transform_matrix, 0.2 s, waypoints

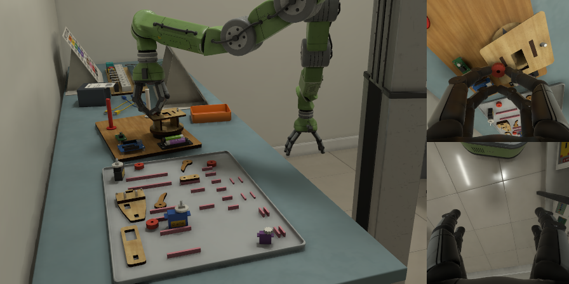R 71 -458 601, 0 0 -100, 99 13 0, 126, tips 18 -74 147, 18 74 147, -18 74 147, -18 -74 147. L 606 13 927, 0 11 -99, -100 5 1, 19, tips 19 18 146, 18 -17 146, -18 -6 142, -18 6 142. Base. Camera 314 1284 1314, 8 -93 -36, -100 -7 -3
right matrix: -0.131 0.991 0.000 0.071 0.991 0.131 0.002 -0.458 0.002 0.000 -1.000 0.601; gripper: 0.126; thumb: 0.018 -0.074 0.147; index: 0.018 0.074 0.147; middle: -0.018 0.074 0.147; ring: -0.018 -0.074 0.147
left matrix: -0.051 -0.999 -0.001 0.606 -0.993 0.051 0.106 0.013 -0.106 0.007 -0.994 0.927; gripper: 0.019; thumb: 0.019 0.018 0.146; index: 0.018 -0.017 0.146; middle: -0.018 -0.006 0.142; ring: -0.018 0.006 0.142
base: 0.000 0.000 0.000

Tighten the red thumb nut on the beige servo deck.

left matrix: -0.478 -0.877 0.046 0.613 -0.872 0.481 0.089 0.010 -0.100 0.002 -0.995 0.927; gripper: 0.004; thumb: 0.019 0.005 0.141; index: 0.018 0.003 0.138; middle: -0.018 0.001 0.138; ring: -0.018 -0.002 0.139
